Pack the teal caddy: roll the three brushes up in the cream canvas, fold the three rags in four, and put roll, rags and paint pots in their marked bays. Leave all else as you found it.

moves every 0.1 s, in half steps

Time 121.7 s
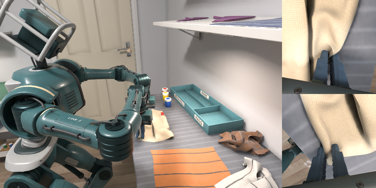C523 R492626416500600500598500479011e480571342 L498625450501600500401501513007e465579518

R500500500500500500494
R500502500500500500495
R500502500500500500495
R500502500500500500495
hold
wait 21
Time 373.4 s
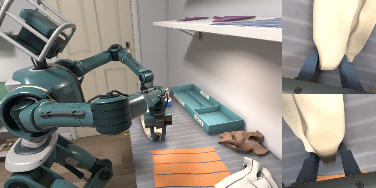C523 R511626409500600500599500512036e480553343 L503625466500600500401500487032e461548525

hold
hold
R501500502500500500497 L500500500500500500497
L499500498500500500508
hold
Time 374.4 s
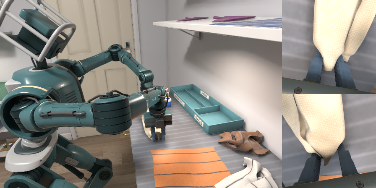C523 R511626409500600500599500512030e480553344 L503625466500600500401500487021e461548525

hold
L500500500
R500500500502500499497 L500500500500500500497
R500500500502500499508
R500502500500500500497 L499500498500500500497
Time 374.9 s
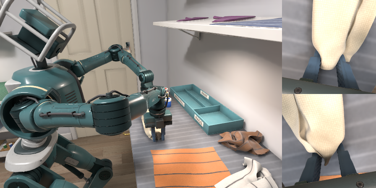C523 R511626409500600500599500512028e480553343 L503625466499600500401500487024e461548525

hold
R501500502
hold
hold
R498500501500500500497 L499500498500500500497
R498500501500498500496 L501500498500500500496
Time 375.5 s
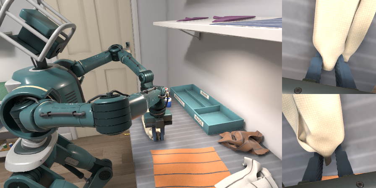C523 R511626409500600500599500512022e480553344 L503625466499600500401500487022e461548525

hold
R501500502500500500497
hold
hold
hold
hold
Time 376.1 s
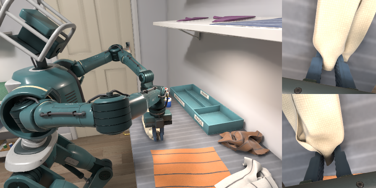C523 R511626410500600500599500513018e480553344 L503625466499600500401499487021e461548524

R501500502500500500497 L501502498499500498497
R499500504500500500496 L501502496499500498508
hold
R501502502502500499497 L499500496498500501508
hold
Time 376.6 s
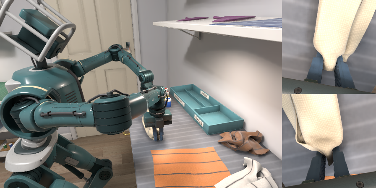C523 R511626410500600500599500513014e480553344 L503625465500600500401500487019e461548524

hold
L501502498500500500508
hold
L499502496500500500508
hold
L499500498498500501508
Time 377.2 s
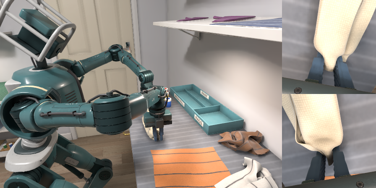C523 R511626410500600500599500513014e480553344 L503625465500600501401500487017e461548524

hold
L501502498500500500508
hold
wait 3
R501500502500500500497 L499500496498500501507
R501498502 L499498496
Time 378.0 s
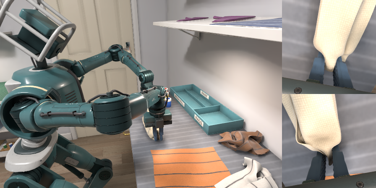C523 R511626410500600499599500513013e480553344 L503625465500600500401500487015e461548524

R501496502 L501496498
R499496502 L501496498
R499496502 L501496498
R501494502 L499494498
R501490502 L499490498
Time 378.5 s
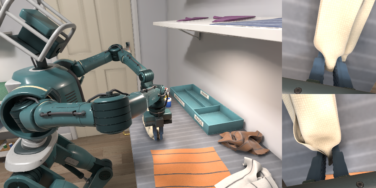C523 R511625410500600499599500513013e480553344 L503624465499600500401499487015e461547524

R501486502 L501486498
R499486502 L501484498499500498507
R499484502 L499484498
R499484502 L499484498
R501484502 L501484496
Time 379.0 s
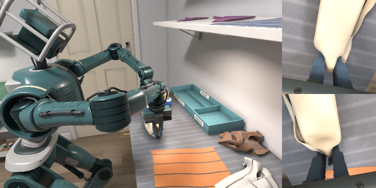C523 R511621410500600499599500513013e479552343 L503620466500600500401500487014e460546525

R501484502 L501484496e499488496
R501484502 L499486498e499488496
L499490498
hold
hold
hold
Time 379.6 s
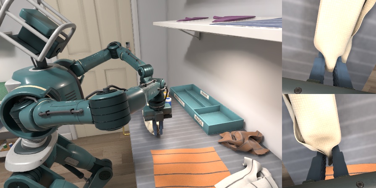C523 R511618410500600499599500513013e479550343 L503618465500600500401500487014e460544525

R501492512503500495500 L503492510499500496500
R503484524503500491500 L504484520500500492500
R503480530501500489500 L504480526501500489500
R503480532501502489500e504482522 L506482527502500487500
R504486543504500486500e505482525 L505488538502500485500
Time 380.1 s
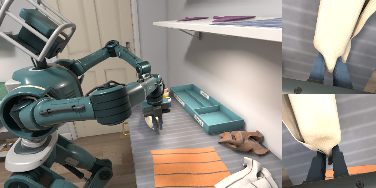C523 R512615415508600500599492513013e480548347 L504614471508600501401508487014e456542530

R505494553504500484500e508486533 L506492548501500483500
R505496559503500482500 L507494552501500481500
R507494558504500480500 L506496555503500480500e462496540
R505494559505500482500 L505496553503500480500e461496539
R505496559503500482500 L505494553501500481500e459502539
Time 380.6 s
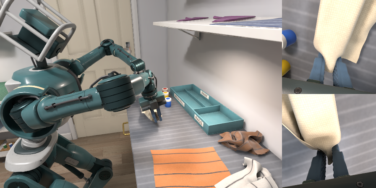C523 R514613430524597503596476513013e482545357 L506613486524597504404525488014e446541541

R505496559503500482500 L506496555501500483500e458506540
R505494559505500482500 L506494555503500482500e457508538
R505494559505500482500 L506494555503500480500e456510536
R505496559503500480500 L507496552501500481500
R506498555503500480500 L507498550501500481500
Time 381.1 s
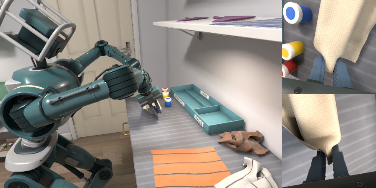C523 R516612445541591505590459512013e484543371 L507612501540591505409541488014e434543551

R507500550504500480500 L507498546503500480500
R508500550504500480500 L507500544503500480500
R508500550505500482500 L507500546502500479500
R507502550505500482500 L507500546502500479500
R506502548504500480500 L507500546503500480500e459536523
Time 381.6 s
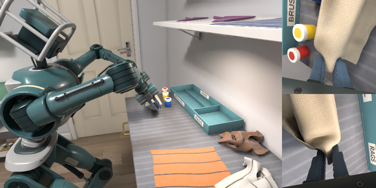C523 R518612458556582507582443511013e483543383 L510612514556582508419557489014e423550559

R506500548504500480500 L507500546503500480500
R506500548503500480497e490502551 L505500544503500480507
R503502539502500485500e490500543 L502502535502500485500
R498502530503500489500 L499504525500502487500
R499504523503500491497 L497502520501502489500
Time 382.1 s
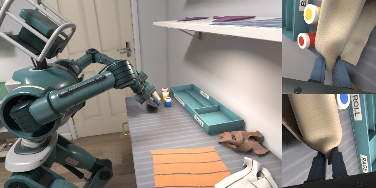C523 R519613469568572508572431509011e481545395 L511612525568573509428569490012e412557563

R498504521502500491500 L497502518502500491500
R498502513 L499502511501500496507
hold
hold
hold
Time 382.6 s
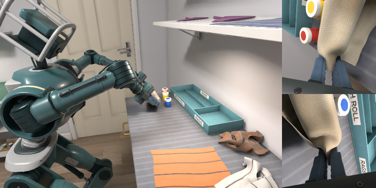C523 R519613472571570509569428509007e481545398 L510613528571570510431571491012e410559564

hold
hold
hold
hold
R501508502501498496500 L501508498500500494500
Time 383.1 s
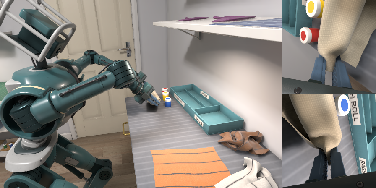C523 R518613472571570509569428509007e481546398 L510613528571570510431571491012e410559564

R502516501502498491500 L503516497500500492500
R502520501502500491500 L501518498500500492500
R500518500502500491500 L501516498502502491500
R494512500 L494512495500502494500
R487508500 L486508496
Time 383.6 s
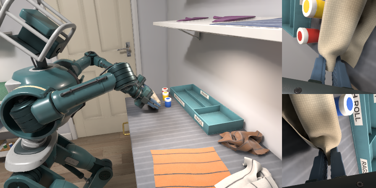C523 R518618472576564510564423509007e481548400 L510617528576565510436576492012e409561564

R483506499 L482506495
R480506497 L482506495
R480506497 L482506495
R480506497 L480506496
R479506498501500502500 L478506496499500502500
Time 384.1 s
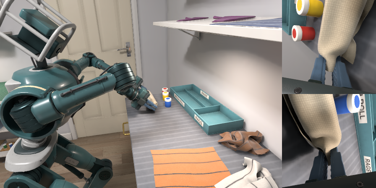C523 R514619471576564510564423508007e481548400 L505619527576565510436576492012e405563565

R477506499500500506500 L478506496499500504500
R477508499498500507500 L477506494500500506500
R476508497500500506500e497496505 L477508494500500506500
R476508497500500506500 L477506494497502505500
R479506498500500506500 L478506496497502505500
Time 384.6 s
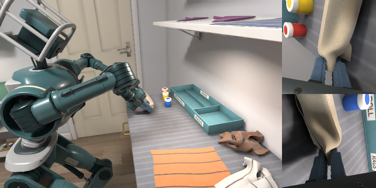C523 R508621471573568509567427508007e480548401 L499620526572568510432573491012e401564565

R485504500499500504500 L487504498499500504500
hold
R498502501
hold
hold
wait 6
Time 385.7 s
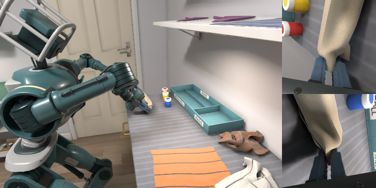C523 R506621471572569509569428508007e480548401 L497621526571570510431572491012e400564565

hold
hold
hold
hold
hold
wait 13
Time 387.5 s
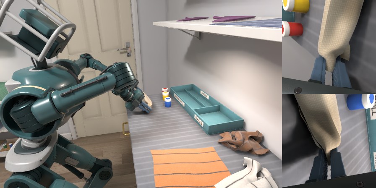C523 R506621471572569509569428508007e480548401 L497621526571570510431572491012e400564565

hold
hold
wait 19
R494502500499498511500 L493502498498500509500
R485504498498498521500 L487506498497500520500
R483506499497500526500 L484506496497500524500
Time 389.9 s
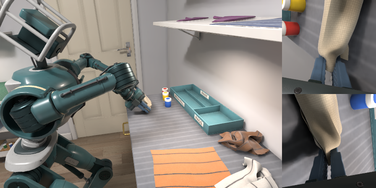C523 R504622470566574509574433509007e481548399 L496621526566574509426567490012e400564565

R483506499497500524500 L484506496495500526500
R483506499497498524500 L482506497495502526500
R482506497497498526500 L482506497497502526500
R483506499496500528500 L483506499497500526500
R483508499496500530500 L483508499496500530500
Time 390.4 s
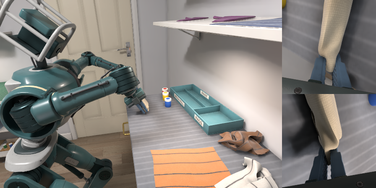C523 R500623470547588506587453511008e483550396 L491622525547588506413547489011e404561565

R483508499496500530500 L482510497495500533500
R483508499497498532500 L484510496495500533507
R480508497495498533500e503514497 L483510499496500530500
R480508497495500531500 L480510497496500530500
R483508499496500528500 L482510497496500530500
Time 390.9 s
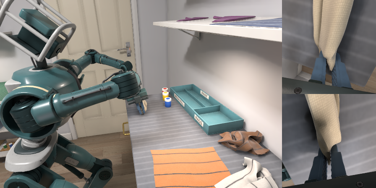C523 R495624469520598503597480512008e484554394 L487623524521598503403521487011e412558563

R485510498497498526500 L485512498496500528500
R487510498497498524500 L483514499496502528500
R487510500495498525500 L480516497497502526500
R489510499 L485516498499500519500
R492510500498500507500 L489518499499500511500
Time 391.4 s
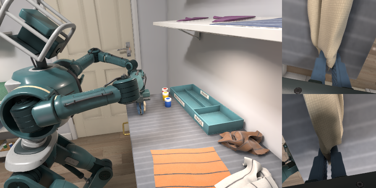C523 R493625469502600501599498513008e484559395 L485623524503600500401503487011e418556561

R494510500
hold
L492516500500500506507
R498504499 L494508500
R498500501499498502508 L498500501500500506510
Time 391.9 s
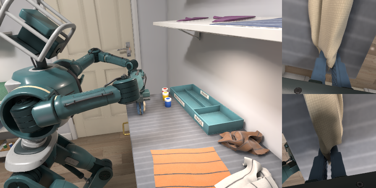C523 R492624469501600501599499513010e484559394 L484623524501600500401501487016e418556561

R500500500 L501498502502500506506
R501498498 L502498501501500502500
hold
hold
hold
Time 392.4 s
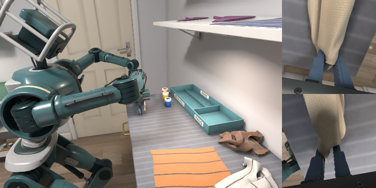C523 R492624469500600500599500513016e484559394 L485622524500600500401500487017e419555561

hold
hold
hold
hold
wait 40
R500500500500500500517 L500500500500500500516
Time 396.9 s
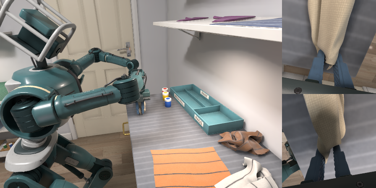C523 R492624469500600500599500513016e484559394 L485622524500600500401500487018e419555561

hold
L501498502
hold
R500500500500500500517 L500500500500500500517
L500500500
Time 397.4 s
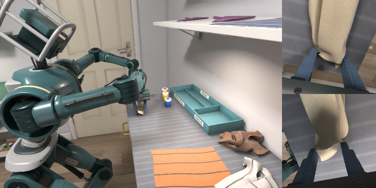C523 R492624469500600500599500513047e484559394 L485622524500600500401500487046e419555561

R502498499
hold
R499496498500500500503 L501496502500500500503
R500482494 L499480504
R501464489500500500503 L498464507500500500504
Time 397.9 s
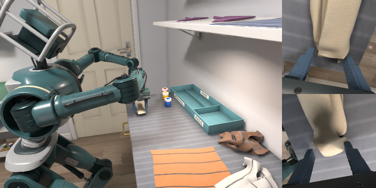C523 R493621468500600500599500513056e484558394 L485619525500600500401500487057e419555561

R500454487 L498458509
R502454487500500500504e499468488 L499458511500500500503
R502456487e499470488 L499458511
R501458489 L498460509
R500474494 L499476504
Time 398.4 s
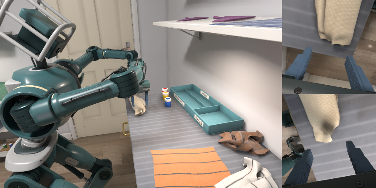C523 R493609464500600501599500513060e484551390 L484608527500600500401500487060e416553561

L501492502
hold
hold
R511492480499514498497 L510494485501486498497
R522484460499530496494 L520486469503472497500e526480488
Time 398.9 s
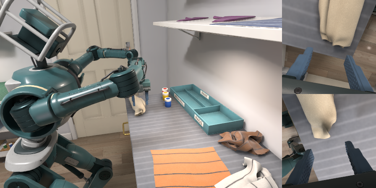C523 R495608461501600500600499506054e484550388 L486607525501600500402501480057e417552561

R525482451499534496500 L524482462503466497497e531476485
R523482451497534497500 L525482464501466496495e532476482
R524482453497534497500 L523484464501466496500
R524482453499534496495 L523484464501466498497
R524482453499534496500 L525482464503466497500
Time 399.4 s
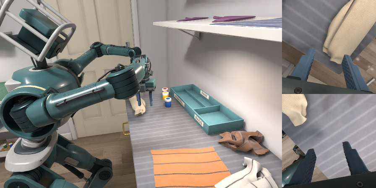C523 R501603448505600498596495473049e485546377 L492602515503600504414505449049e426546556

R524480453498534494500 L525482464503466495500
R523480451498534494500e494480464 L523482464501466496500
R524482453499534496495e492480467 L523484464501466496495
R524482453499534496500 L523484464503466495500
R525482451499534496500 L524484462501466496500
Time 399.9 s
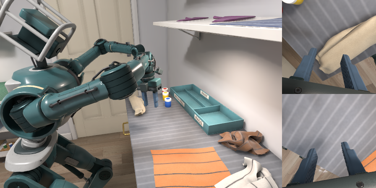C523 R507598436508600495584491446044e483541367 L498598506506600507433509426044e435541549

R525486451503532495500 L525488445498468492500e533478465
R525494449508532491500 L528492425493468490500e538478460
R524496447510534491500 L529494416492468488500e539482457
R525496449512534490500 L529496414492468488500e541484455
R526496448512532490500 L529496416490466488500e540486451
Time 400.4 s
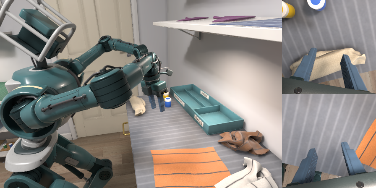C523 R514596422515599499561490422044e480541352 L505596486513599505460510409044e446535538

R526496446510532491500 L529496416490466488500e537486449
R524496447510532491500 L529496416492468488500e536486446
R525494449512532490500 L529494416492468488500e534486440
R526494446512534490500 L529494414490466486500e531486437
R526496446510534491500 L529494416490466486500
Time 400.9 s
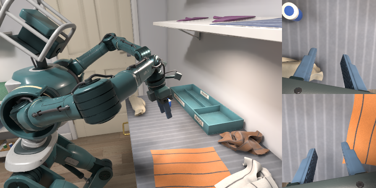C523 R521594406525597503530496405044e474542338 L514594460525597503495505400044e456531522

R526496446510532491500 L530496418492468488500
R523496451510530491500 L527496423493470490500
R514496469507518494500 L517498451494482493500
R505498490 L506500486497494497500
L501500502
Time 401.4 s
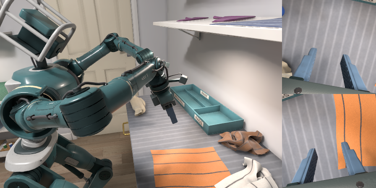C523 R525593398531595504513500401044e470544331 L519594447530595504513500401044e461531508

hold
hold
B500498500
B501494500
B502489500
B503484500
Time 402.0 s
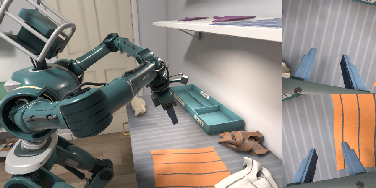C523 R526593395531595504513500401044e471544328 L519593445531595504513500401044e462531506

B503480500
B503476500
R500500500500502500500 B504473500
B505470500
B505468500
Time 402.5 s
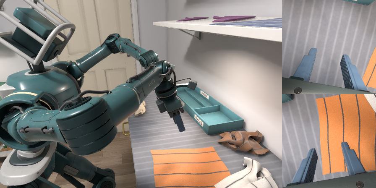C523 R530593382531595504513500401044e475544315 L523593432531595504513500401044e465531493

B505466500
B505464500
B506463500
B506463500
B506464500
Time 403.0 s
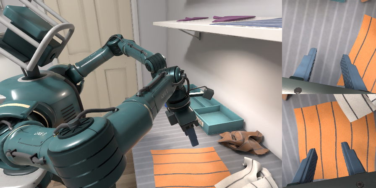C523 R535593363531595504513500401044e480544296 L529594413530595504513500401044e471531474

B505465500
B505466500
B505467500
B505470500
B504473500
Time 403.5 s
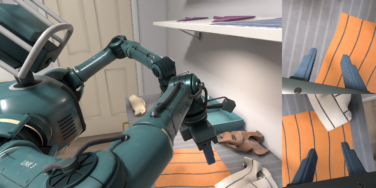C523 R541593345531595504513500401044e485544278 L534594394530595504513500401044e476531456

B503477500
B503480500
B503484500
R500500500 B502489500
B501494500
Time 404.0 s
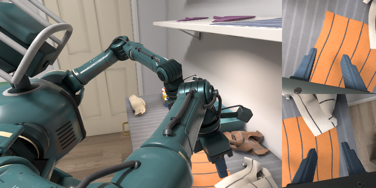C523 R543594335531595504513500401044e488544268 L537594385530595504513500401044e479531446

hold
hold
L506502498
L529514491500508494500
L555528482500516487497
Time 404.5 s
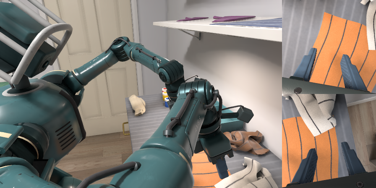C523 R543593335531595504513500401044e488544268 L540595384532595503510500401044e480532444

L568534478499518484500
L570534477499518484496
L571534479499518484500e519534473
L570534477499518484500e517534472
L570534477499518482500e517538472
